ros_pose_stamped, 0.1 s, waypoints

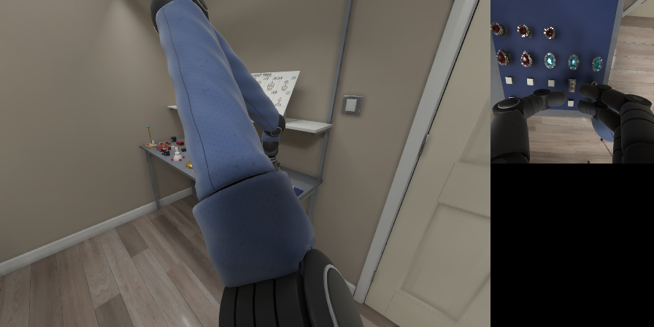R 216 -845 799, 0 0 -100, -90 44 0, 18, tips 0 -21 158, 15 20 160, -15 20 160. Base. Head -72 22. Camera 81 -94 1284, 28 -88 -38, -95 -31 0
pose: {position: {x: 0.2158, y: -0.8453, z: 0.7989}, orientation: {x: 0.528, y: -0.849, z: 0.001, w: 0.001}}
gripper: {position: 0.0185}
thumb: {thumb_x: 0.0000, thumb_y: -0.0214, thumb_z: 0.1583}
index: {index_x: 0.0152, index_y: 0.0195, index_z: 0.1599}
middle: {middle_x: -0.0152, middle_y: 0.0197, middle_z: 0.1600}
base: {forward: 0.0000, left: 0.0000, turn_left: 0.000}
head: {pan: -1.259, tilt: 0.390}

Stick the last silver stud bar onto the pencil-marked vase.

pose: {position: {x: 0.2124, y: -0.8515, z: 0.7758}, orientation: {x: 0.528, y: -0.849, z: 0.001, w: 0.000}}
gripper: {position: 0.0197}
thumb: {thumb_x: 0.0000, thumb_y: -0.0213, thumb_z: 0.1583}
index: {index_x: 0.0152, index_y: 0.0191, index_z: 0.1602}
middle: {middle_x: -0.0152, middle_y: 0.0197, middle_z: 0.1597}
base: {forward: 0.0000, left: 0.0001, turn_left: 0.000}
head: {pan: -1.243, tilt: 0.394}
